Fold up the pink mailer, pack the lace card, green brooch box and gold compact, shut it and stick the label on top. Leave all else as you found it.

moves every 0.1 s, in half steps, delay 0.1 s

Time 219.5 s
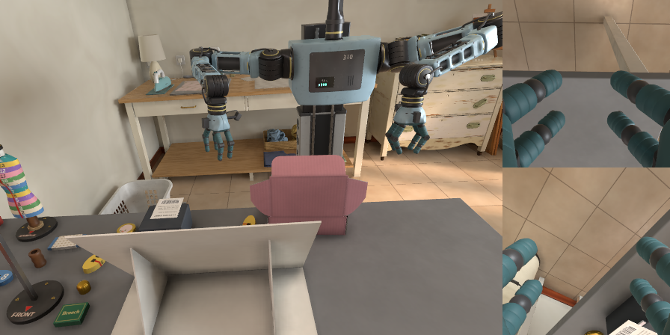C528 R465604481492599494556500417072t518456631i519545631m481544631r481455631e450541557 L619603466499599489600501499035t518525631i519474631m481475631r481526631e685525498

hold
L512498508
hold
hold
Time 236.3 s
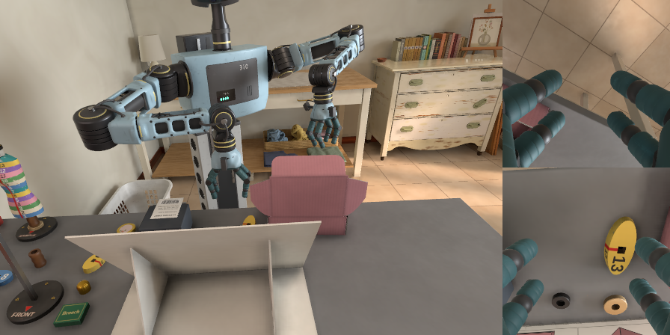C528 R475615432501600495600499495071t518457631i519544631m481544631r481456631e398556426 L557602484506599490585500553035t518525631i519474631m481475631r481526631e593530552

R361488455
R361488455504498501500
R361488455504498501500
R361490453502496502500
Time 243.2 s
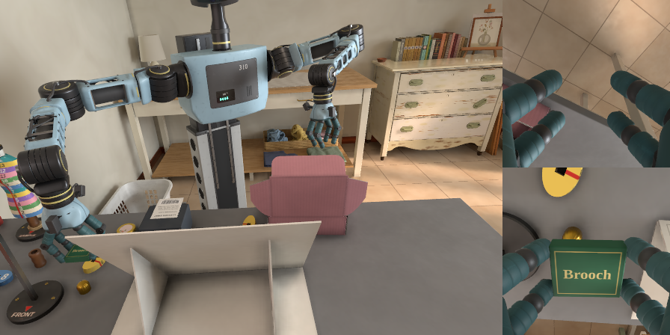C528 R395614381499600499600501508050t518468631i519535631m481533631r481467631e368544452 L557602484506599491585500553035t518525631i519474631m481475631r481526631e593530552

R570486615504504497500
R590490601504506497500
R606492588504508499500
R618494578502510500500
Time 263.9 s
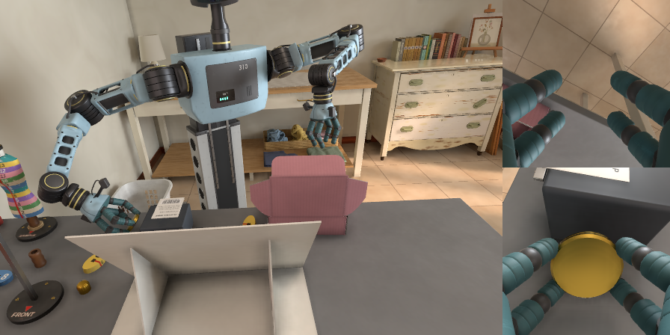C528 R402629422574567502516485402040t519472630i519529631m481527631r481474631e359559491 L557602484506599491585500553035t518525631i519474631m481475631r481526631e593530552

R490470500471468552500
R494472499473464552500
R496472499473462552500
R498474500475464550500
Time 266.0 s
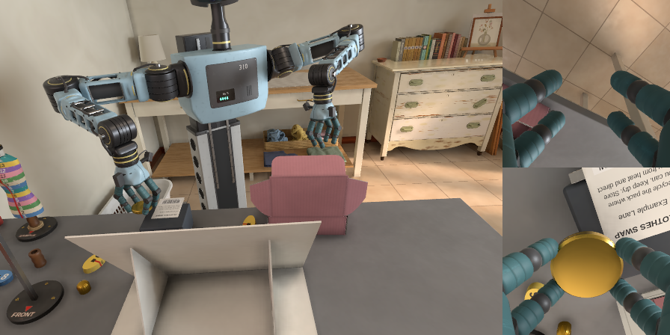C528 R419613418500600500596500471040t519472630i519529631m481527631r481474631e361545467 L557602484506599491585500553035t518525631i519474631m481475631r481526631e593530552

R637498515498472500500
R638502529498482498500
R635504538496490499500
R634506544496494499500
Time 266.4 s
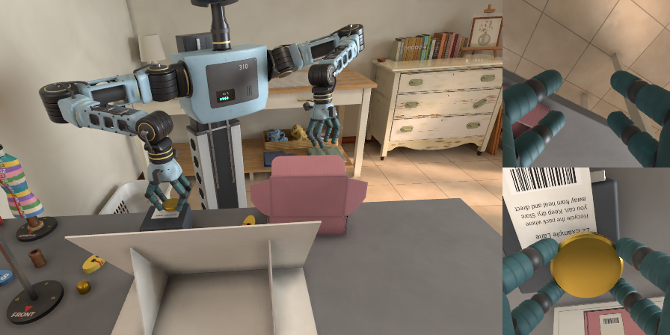C528 R443613420499600499599501489040t519472630i519529631m481527631r481474631e374547443 L557602484506599491585500553035t518525631i519474631m481475631r481526631e593530552

R635508548496496499500e607508399
R635508550496498499500e621508406
R633508548
R633506548496500499500
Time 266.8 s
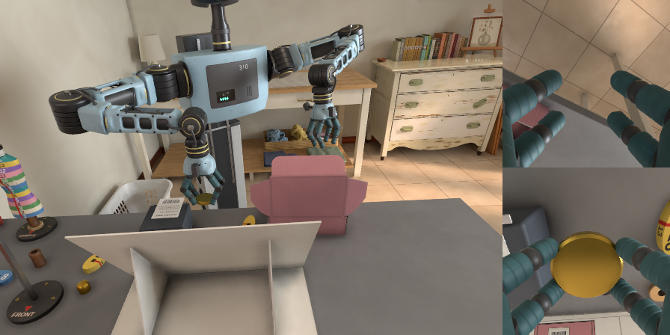C528 R465614427499600496600501492040t519472630i519529631m481527631r481474630e392549428 L557602484506599491585500553035t518525631i519474631m481475631r481526631e593530552

R633508548496500499500
R634508542
R635508536498498498500
R637508525498498498500e643510483
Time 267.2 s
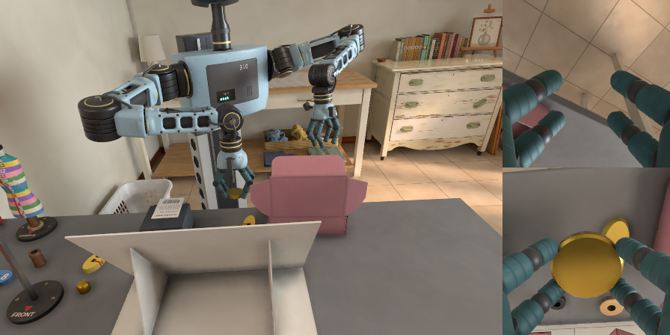C528 R483616434498600494600501492040t519472630i519529631m481527631r481474630e410551421 L557602484506599491585500553035t518525631i519474631m481475631r481526631e593530552

R637508515e640510496
R639510504e636504507
R640510496e630510518
R639510490m501479493r501518495e628510529
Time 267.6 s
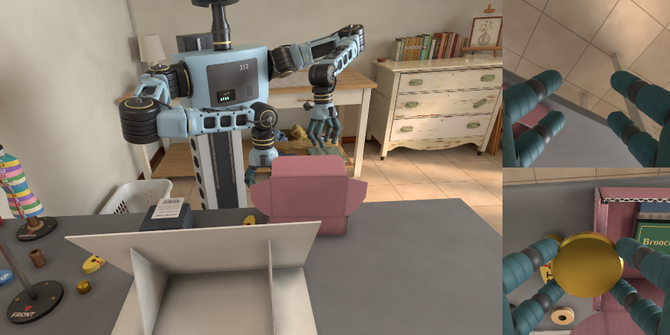C528 R505617437498600494600502493040t519472630i519529631m481527631r481474630e434553419 L557602484506599491585500553035t518525631i519474631m481475631r481526631e593530552

R638510486e625510540
R639508484497502496500
R632508486
R596506490
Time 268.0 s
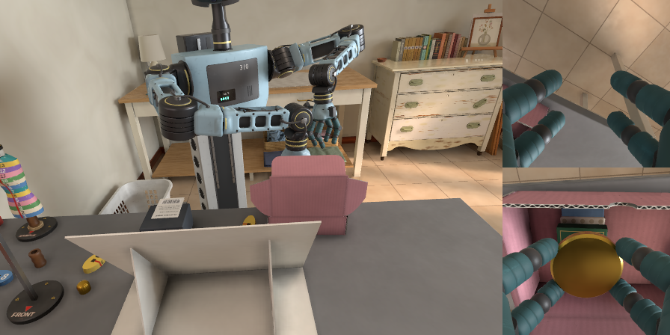C528 R531619435498600494600502493040t519472630i519529631m481527631r481474631e459555428 L557602484506599490585500553035t518525631i519474631m481475631r481526631e593530552

hold
R517500495
hold
hold
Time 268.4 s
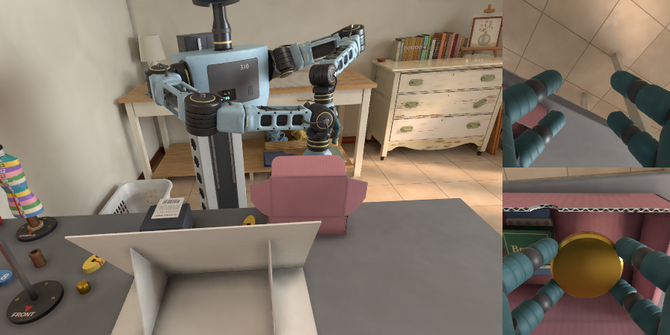C528 R540620435499600493600501493040t519472630i519529631m481527631r481474631e465555432 L557602484506599490585500553035t518525631i519474631m481475631r481526631e593530552

R498498498500500498500
R504512497
R513536493500498500500
R515564491500498500500
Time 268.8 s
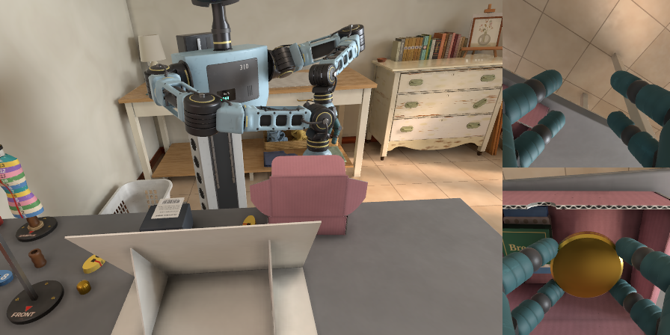C528 R541621434499600493600500493040t519472630i519529631m481527631r481474631e466556432 L557602484506599490585500553035t518525631i519474631m481475631r481526631e593530552

R511584492
R505586495
R499576496
R496554499
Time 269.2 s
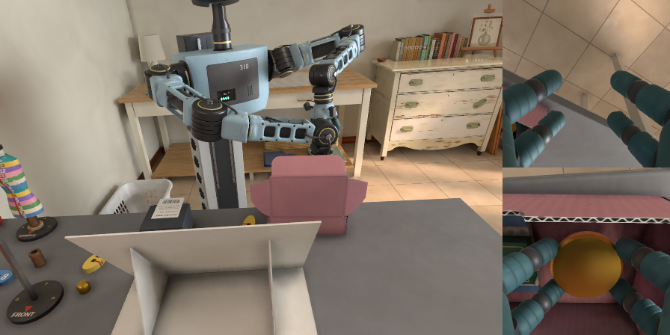C528 R543632433499600493600501493040t519472630i519529631m481527631r481474631e468561435 L557602484506599490585500553035t518525631i519474631m481475631r481526631e593530552

hold
hold
hold
hold
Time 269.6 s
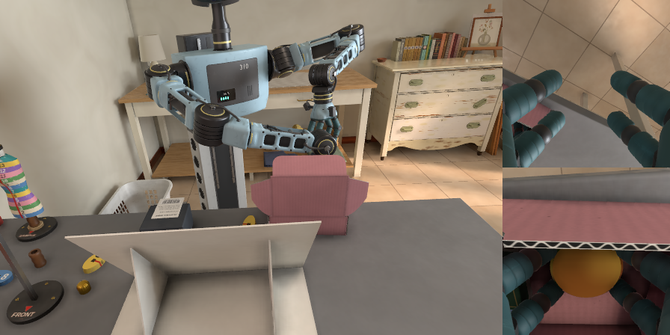C528 R543638433499600493600500493040t519472630i519529630m481526630r481474631e469564437 L557602484506599490585500553035t518525631i519474631m481475631r481526631e593530552

Rt500510498i501484496m501484495r501514496
Rt500503499i500495499m500495499r500505499
Rt500499500i500501500m500501500r500499500
Rt500497500i500503500m500503500r500497500
Rt500496500i500505500m500504500r500496500
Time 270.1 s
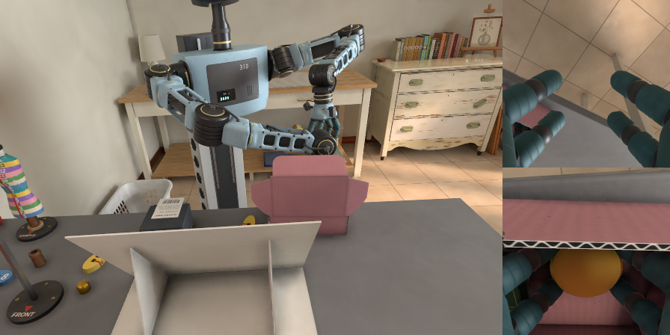C528 R543638433500600493600500494042t519471630i519530630m481528631r481473631e469564437 L557602484506599490585500553035t518525631i519474631m481475631r481526631e593530552

hold
Rt500496501m500503500
Rt500496501i500504501m500503500
Rt500495501i500505501m500503500
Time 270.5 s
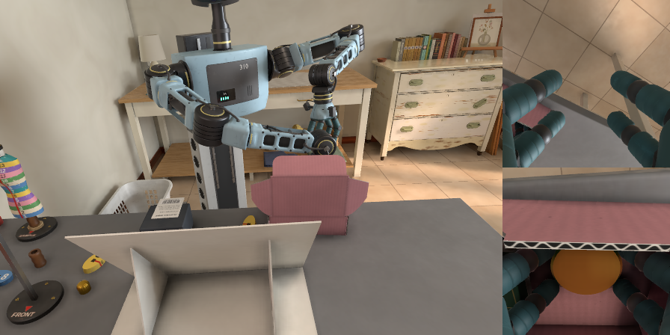C528 R543638433499600493600500493044t519470630i519531630m481530631r481470631e469564437 L557602484506599490585500553035t518525631i519474631m481475631r481526631e593530552

Ri500506501m500503500
Rt500494501m500503500
Ri500505501m500503500
Rt499496501
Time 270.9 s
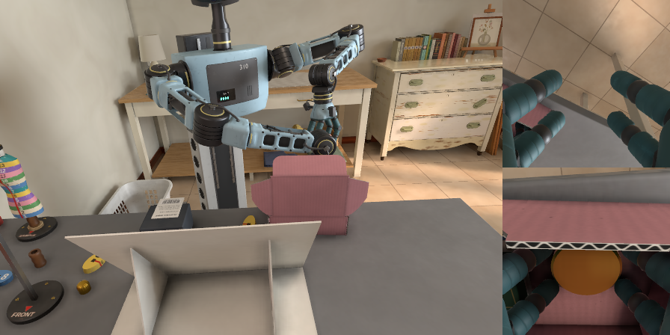C528 R543638433499600493600500493050t519467630i519534631m481531631r481469631e469564437 L557602484506599490585500553035t518525631i519474631m481475631r481526631e593530552

Ri500504501
R498500500
R498486500m500503499
R494468503t500497500i500503500e496478489
R490434510t500500499i500500499
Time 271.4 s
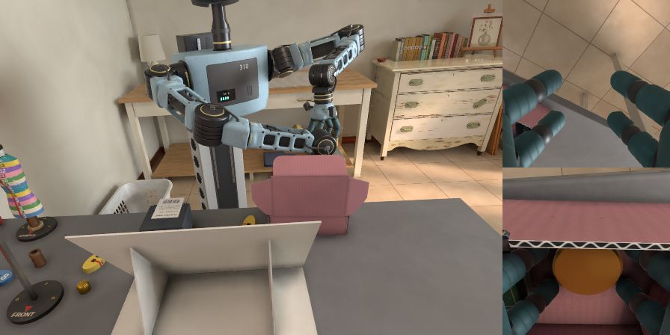C528 R543637433499600493600500493056t518464631i519536631m481533630r481469631e469564437 L557602484506599490585500553035t518525631i519474631m481475631r481526631e593530552

R479408516t501503499i500497499m500501500
R462396523i500496500m500500501r500497500
R440400526t500502500
R409420527t500500501
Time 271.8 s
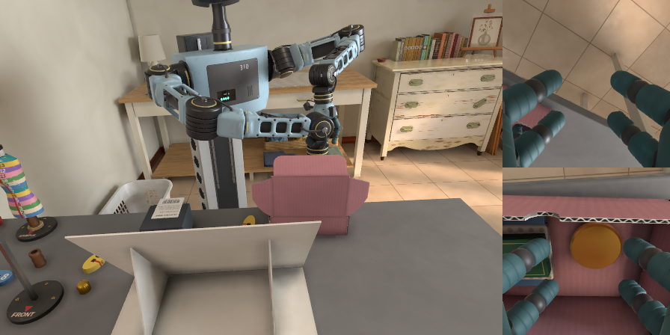C528 R538622436500600492600499494051t519467630i519534631m481534631r481468631e463556430 L557602484506599490585500553035t518525631i519474631m481475631r481526631e593530552

R383442528e405470449
R367458527500498502500e389474452
R358466525500496502500e382476459
R357468517500488502500i500501500
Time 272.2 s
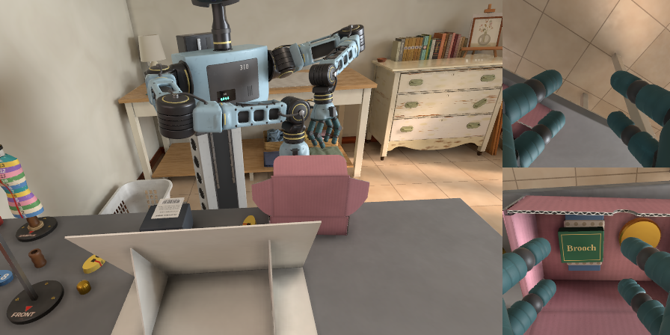C528 R520614440501600492600499495051t519466631i519533631m481534631r481467631e446552422 L557602484506599490585500553035t518525631i519474631m481475631r481526631e593530552

R358468504500480502500
R361468487498468502500
R363466473496456503500
R364464460494446503500
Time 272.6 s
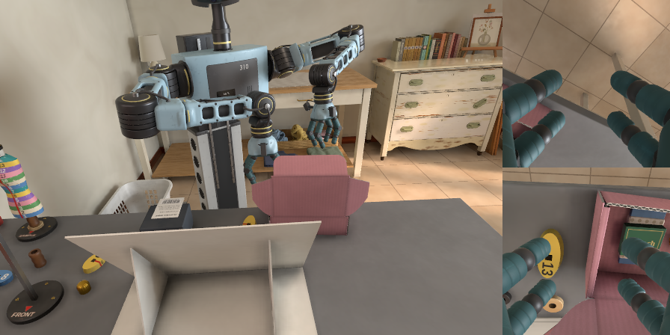C528 R501609439502600491600498506051t519466631i519534631m481534631r481467631e430549419 L557602484506599490585500553035t518525631i519474631m481475631r481526631e593530552

R365462452494438501500
R366462448494434501500
R374466448494436501500
R408474464494454501500
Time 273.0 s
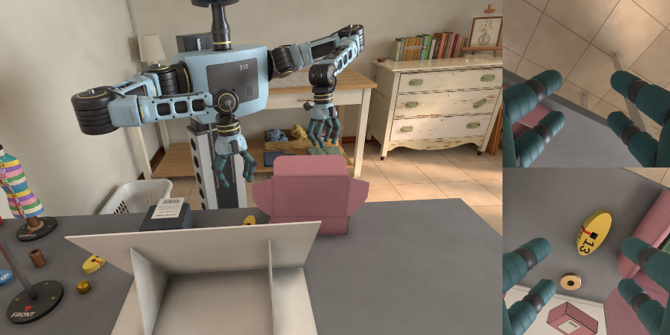C528 R480603431506599489592499539051t519466631i519534631m481534631r481467631e405547422 L557602484506599490585500553035t518525631i519474631m481475631r481526631e593530552

R447486479
R478494492498488502500
hold
R498498500
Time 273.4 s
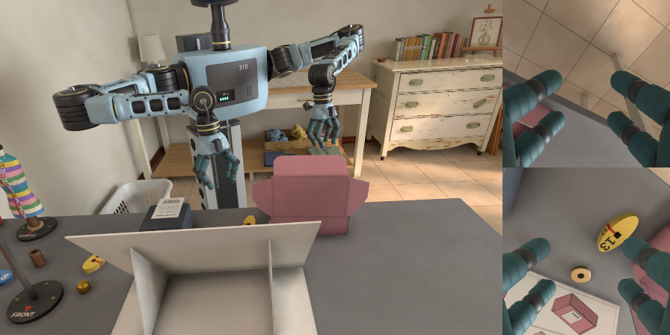C528 R471601427507599488585500553051t519466631i519534631m481534631r481467631e391546429 L557602484506599490585500553035t518525631i519474631m481475631r481526631e593530552

hold
hold
hold
hold
R498500500
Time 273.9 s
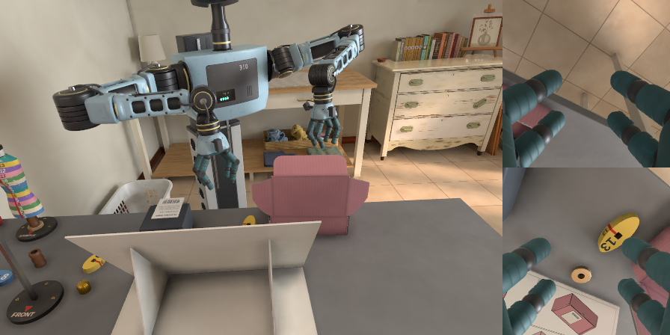C528 R471601427507599489585500553051t519466631i519534631m481534631r481467631e391546429 L557602484506599490585500553035t518525631i519474631m481475631r481526631e593530552

hold
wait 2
B500501499
B499505493
B498515482
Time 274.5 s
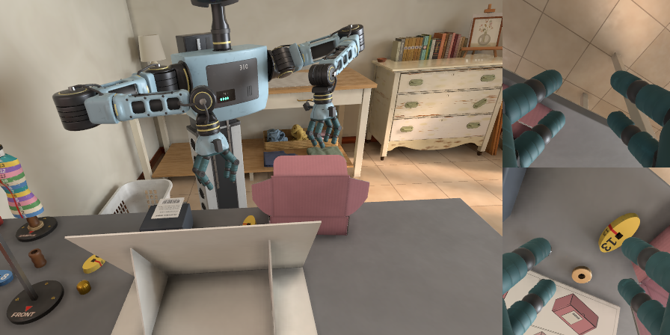C528 R470601427507599489585500552051t519466631i519534631m481534631r481467631e390546430 L557602484506599491585500552035t518525631i519474631m481475631r481526631e594530552

B497526469
B497536457
B496545446
B495553437
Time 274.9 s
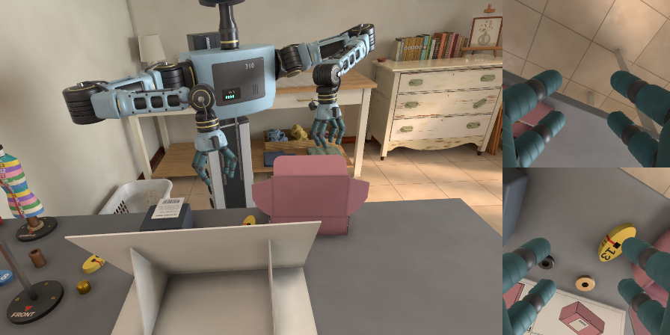C528 R469601435506599488590500544051t519466631i519534631m481534631r481467631e390546442 L561602482505599490590500543035t518525631i519474631m481475631r481526631e602530548

B495558430
B496561425
B496563423
B496563423
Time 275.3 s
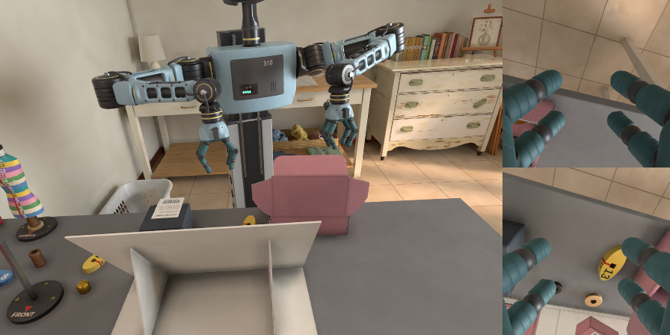C528 R469601453503599487598500521051t519466631i519534631m481534631r481467631e395546482 L570602477502599489598500520035t518525631i519474631m481475631r481526631e628530529

B496561426
B496557431
B496552438
B496544446
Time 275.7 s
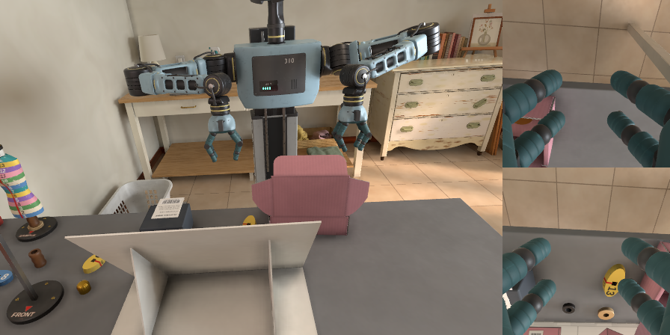C528 R474601468500599487600500500051t519466631i519534631m481534631r481467631e407546512 L577602471500599489600500500035t518525631i519474631m481475631r481526631e644530509

B496535457
B497525469
B499515482
hold
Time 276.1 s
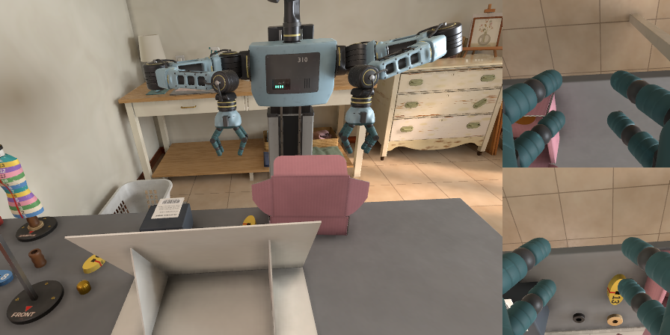C528 R477601474498599487600501491051t519466631i519534631m481534631r481467631e413546524 L580602468499599489599500490035t518525631i519474631m481475631r481526631e649530500

hold
hold
hold
hold
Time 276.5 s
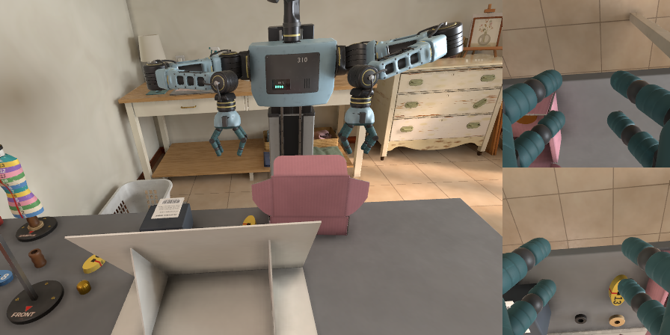C528 R476601474499599487600500490051t519466631i519534631m481534631r481467631e414546525 L579602467499599489599500490035t518525631i519474631m481475631r481526631e650530499

hold
hold
hold
R508498458502522487500t500504500i500497500m500496500r500503500 L500496457504476511500
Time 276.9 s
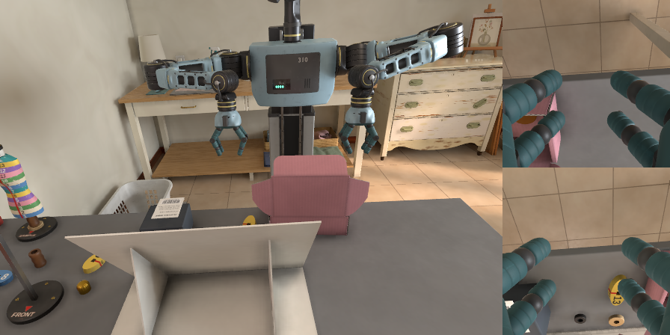C528 R476601474498599487600500490051t519466631i519534631m481534631r481467631e414546525 L579602467499599489599500490035t518525631i519474631m481475631r481526631e650530499

R520496413505546475500t500512500i500488500m500488500r500512500 L502494410509452525500
R528496377507564462500t500512500m500488500 L502492371513434534500
R531494362506570458500t500503500i500496500m500496500r500504500 L504492357513428538500e486508478
R531494362504568458500t500511496i500483495m500483495r500517495 L502492359511430539500e481508473
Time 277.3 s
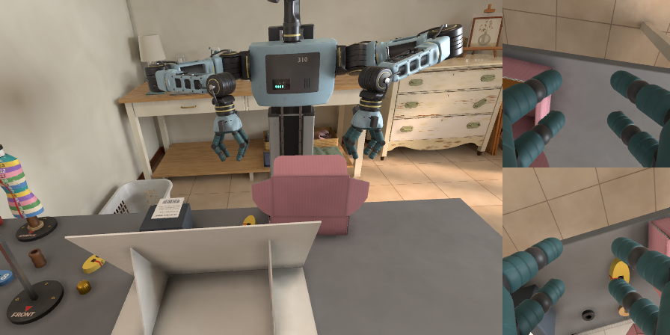C528 R479601461509599490594488467032t519477631i519525631m481525631r481476631e417546519 L579602454489599493598512514035t518525631i519474631m481475631r481526631e649531498

R529492371501562461500t500504499i500494499m500494499r500505499 L502488367507436537500e478510471
R525492385494542467500t500513496i500482494m500482494r500517494 L501488384500456533500e481512475
R520492403487520474500t500500501i500498501m500499501r500501501 L500488400491480528500e486510482
R515490426476490482500t500496502i500505502m500505502r500495502 L500488425479510520500e494516489
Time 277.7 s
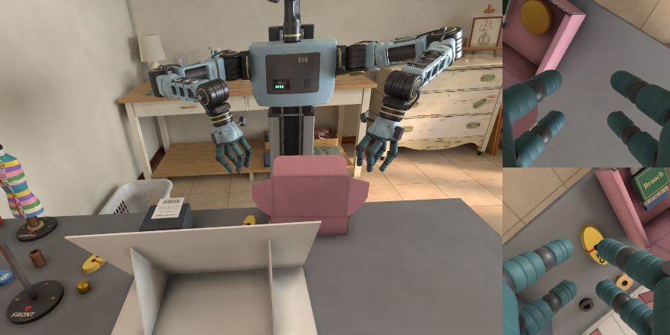C528 R485600439526595485575470440009t519486628i519512628m481511628r481488627e423549508 L579600431471595490584531545035t518525631i519474631m481475631r481526631e646533492

R508488446466464492500 L500488445468536514500e502516498
R503488463459444498500m500507502 L497488462461556509500e507518503
R501486471454430503500 L497486472454568506500e509516506
R500486476452424505500 L496486476452574503500
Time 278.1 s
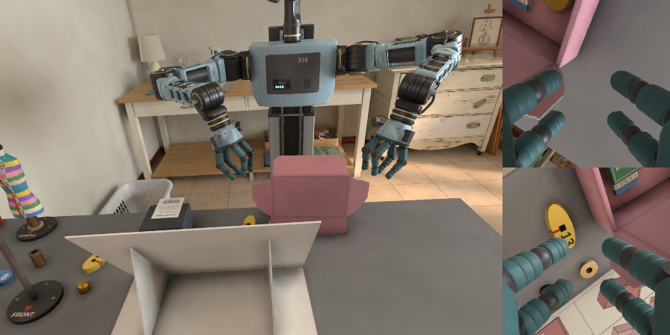C528 R486598432534591476583459462024t519479631i519520631m481520631r481480630e424550508 L579598423462591483588541522035t518525631i519474631m481475631r481526631e646535492

R498488478450422507500 L498488478451578501500
R498488478451422509500 L498488480451578501500
R498488478451422509500 L498488480452578503500
R498488478451422509500e500512502 L498488478450578503500
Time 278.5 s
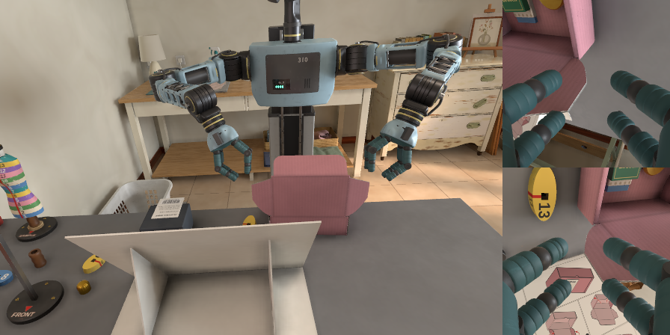C528 R486596427544584469590459518025t519479631i519520631m481521631r481480631e422552510 L578596419451584477585541467035t518525631i519474631m481475631r481526631e648539494

R498486478450422507500e504512497 L496488478450580503500
R498488478452420507500e508512490 L496488478449580501500
R498488478450420507500e512514486 L496488478451580501500
R498488478450420507500 L496488478451578501500
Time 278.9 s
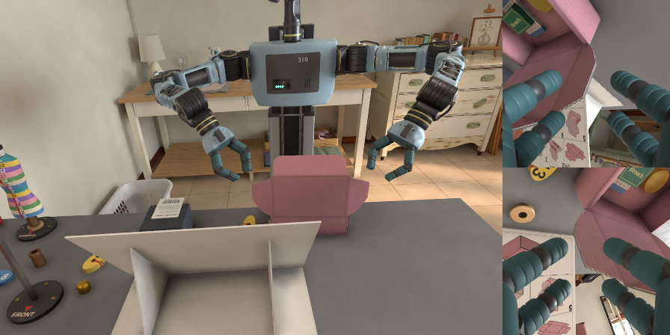C528 R486595424554578469576471558025t519479631i519520631m481521631r481480631e423554510 L577595415442578479564529429035t518525631i519474631m481475631r481526631e648542493

R500490478452424507500 L494490479452576503500
R512504477459432508500 L482504479458568504500
R526518477467446506500 L472518481466554502500e462522462
R525520483476464504500 L473522487478536502500e468514469
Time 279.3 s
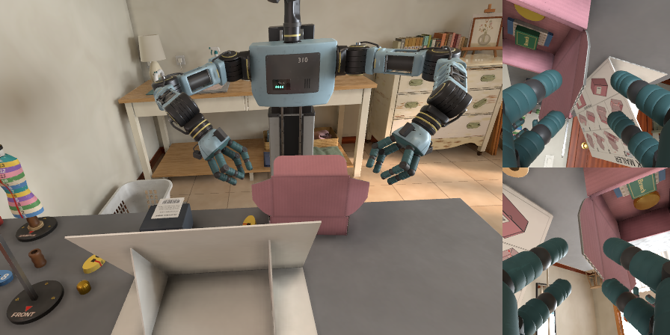C528 R487594420563573475546491588025t519479631i519520631m481521631r481480631e425557507 L576594412433573486530509405035t518525631i519474631m481475631r481526631e645546490

L483514495
hold
hold
hold
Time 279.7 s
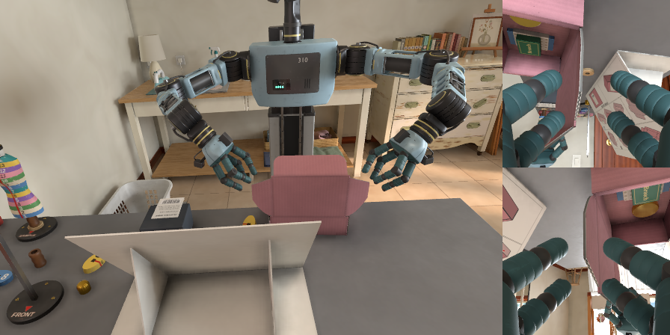C528 R490596418565572476535499593025t519479631i519520631m481521631r481480631e429559504 L573596410432572489518502402035t518525631i519474631m481475631r481526631e642547487

hold
R511512496500502500500t500505499i500496500m500496500r500504500 L491510504498492498500t500495500i500505500m500506500r500495500
R523526494502506500500t500505499 L479520508498486498500
R533536494502508500500t500505500i500496500m500496500 L469530508498482498500t500495500i500505500r500495500
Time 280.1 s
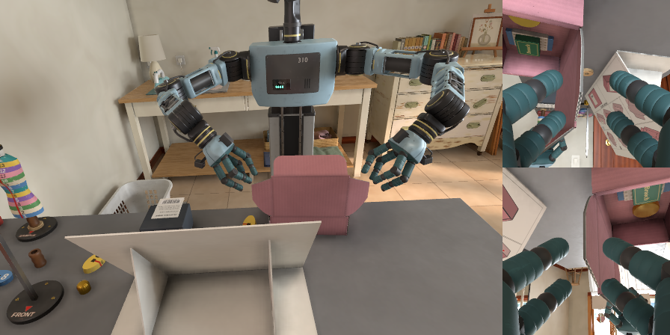C528 R491598417565572476536499593019t519482631i519518631m481518631r481482631e429559503 L572598411432572486522501402029t518522631i519477631m481478631r481523631e642547487

R538538495500510500500t500504500i500496500m500496500r500504500 L465536507500482500500t500494500i500505500m500506500r500495500
R538540495500512500500t500504500i500496500m500496500r500504500 L460540505500484500500t500495500i500505500m500506500r500495500
R534536498500514500500t500504500i500496500m500496500 L460540503500484500500t500495500i500505500r500495500
R525526501500518500500t500504500i500496500m500496500r500504500 L471530506500480498500t500494500i500505500m500506500r500495500
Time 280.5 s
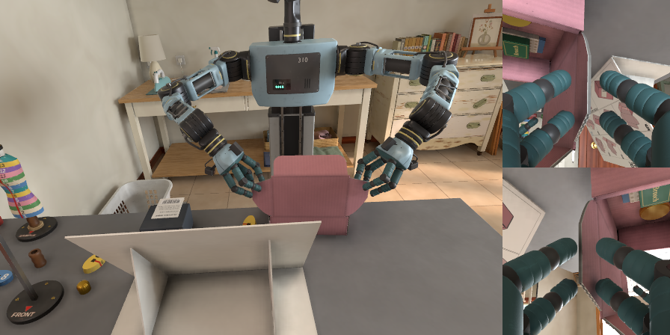C528 R497603416563573473541498591012t519486631i519514631m481515631r481485631e431561502 L566603411434572480530501404019t518517631i519482631m481484631r481518631e642548487

R518514509498522500500t500499500i500496500m500501500r500504500e490496510 L484516511498476498500t500495500i500505500m500506500r500495500
R512506518496530501500i500496500m500501500 L491506518496470499500t500494500i500505500m500506500r500495500
R511502526494538501500i500496500r500504500 L493502528492464501500t500501500i500505500m500506500r500495500
R514500532492544500500i500496500r500504500 L491502530490456502500i500505500m500501500r500495500e518458519
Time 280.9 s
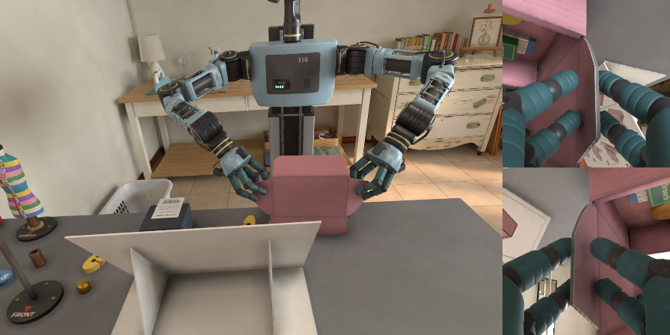C528 R499606417559573464553499585008t519485631i519510631m481515631r481489631e430561503 L564606412438573471543500409008t518512632i519487631m481488632r481513631e642548487

R516500532489548498500i500496500 L488502533491448504500i500505500m500500499r500495500e513456514
R520502531489556498500i500496500r500504500 L484504534493442505500i500505500r500495500e510484510
R524502528491564496500t500501500i500498500m500499500r500502500e494502509 L480502532493436507500i500505500r500495500e505518505
R528504527491574496500t500505499i500495498m500493498r500505498e513530495 L479502528491430508500t500493498i500504498m500507498r500496498
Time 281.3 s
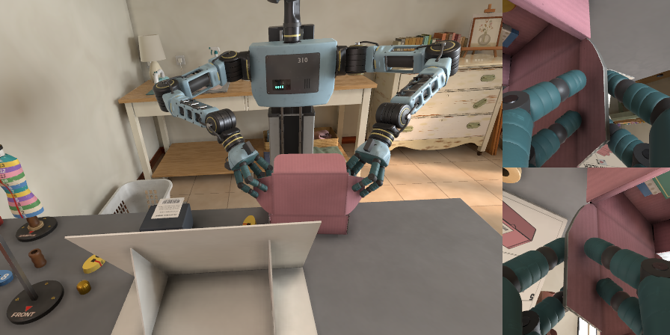C528 R502607422543570443577504564006t519483632i519505631m481516631r481494631e425560508 L562607417451571449569496428007t518517632i519493631m481488631r481507631e646543491

R529502523489582494500t500510496i500490494m500486495r500510495e531546482 L478498522487424508500t500489496i500509495m500514495r500491495
R530500519486586492500t500514494i500487492m500484493r500513492 L475498519486420511500t500485494i500513492m500518492r500486492
R531500513486590490500t500511495i500490494m500487494r500512493 L472496515484416513500t500488495i500511494r500486492
R530498511486590488500m500489495r500513492 L472496513486416515500t500491496i500509495r500485492
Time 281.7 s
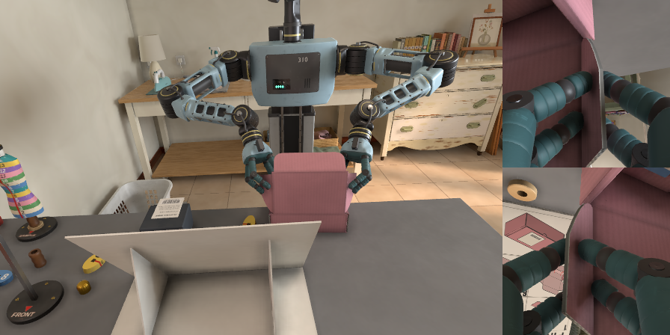C528 R505608425520566428595504530000t519487630i519502628m481511630r481495630e428565506 L559608420471566431590495457000t518512630i519498629m481492630r481507631e644549489

R532500508486590488500t500508497m500491496r500514493 L472498513486418515500r500485492
R529506513477580488500i500490495m500493498r500514493 L475504517479426516500m500512495
R526514522466566490500m500495499 L480512524468438516500i500510495e413554461
R520520529456544494500e561546491 L485518531458456514500e432554476
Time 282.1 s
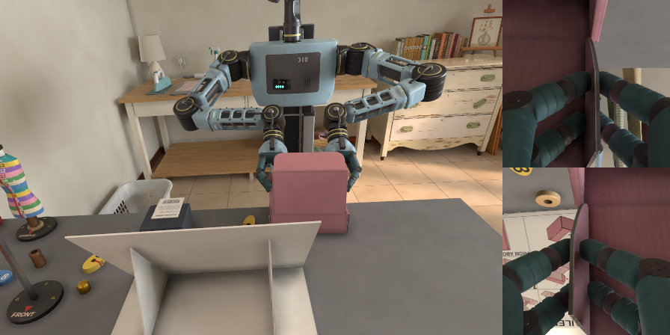C528 R509608425488559420599498484000t519488630i519502629m481507628r481493631e442575498 L556608421498559419600501498000t518511630i519497629m481495629r481509631e632556480

R514526532451526497500e535540504 L492524534451474511500i500510494m500509496e453552490
R508530533449510501500i500489494m500498499r500517491 L498528533449488510500e467552500
R506534531450504503500 L500532531449496508500e472552505
R504536530450498507500 L501534528448502504500e475550507
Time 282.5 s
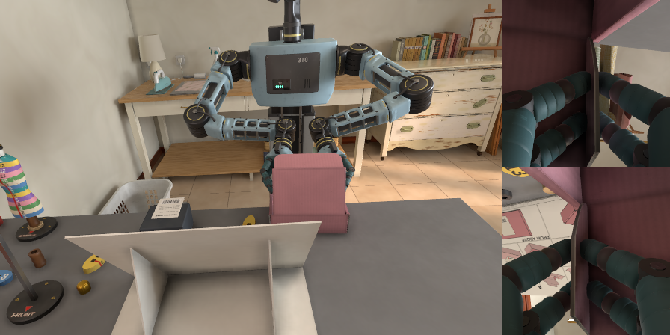C528 R510611430476537410595490471000t518488630i519502629m481507628r481493631e450582498 L555611426508536407599509512000t518512630i519498628m481495629r481509631e623564477

R501536528451492511500 L503536528449508499500e477546508
R502530522461490511500 L504528522459508498500t501492497m500508497r500482491
R501520514 L503518514475506499500
Rm500499501
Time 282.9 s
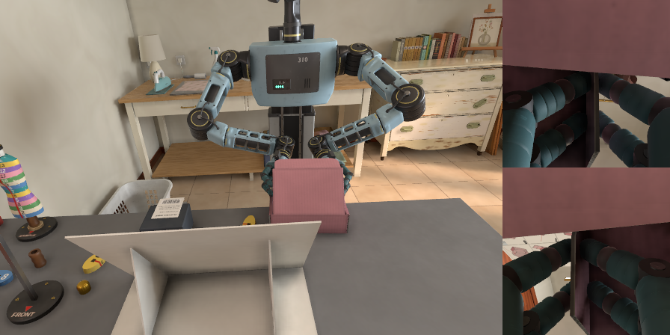C528 R510615434479511403597487478000t518488630i519502629m481507628r481493631e450586501 L556616429504510401599511505000t518512630i519497628m481496629r481509631e620572479

hold
L498502502
Lm500507497r500481490
L501502504501502496500t500495498i500507497m500504498r500487494
L506502509500510490500t500499500i500502500m500501500r500497499
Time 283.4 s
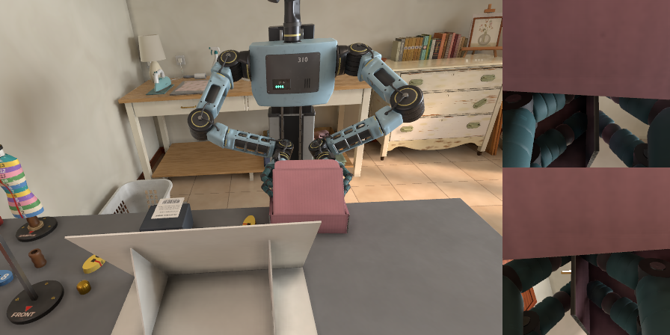C528 R510616434480509403597488479000t518488630i519502629m481507628r481493631e450586501 L556616430503508400599512504000t518512630i519497628m481496629r481509631e619572479

Rm500500501r500518490 L511502514499516484500t500502500i500498500m500498500r500502500
L513502516498520480500t500504500i500497500m500496500r500503500e536486509
L515500528498520480500t500506500i500490500m500491500r500508499e542492517
Ri500488493r500519488 L515496560501516484500t500515500i500481501m500482501r500516498e533494514
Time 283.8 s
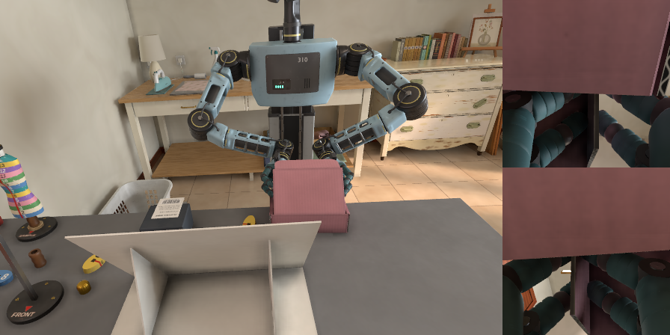C528 R510616434480509402597487479000t518488630i519502629m481507628r481493631e451586501 L557616431496508400600505497002t518515631i519496629m481494630r481512632e623570479

L510490596506508489500t500513500i500482502e523502512
Rm500498500 L493484617521502494500t500506500i500486501m500488501r500509499e507506505
L475474617536498497500i500493501r500502500e492508500
Rt500507498r500517490 L455458598548494497500m500497500
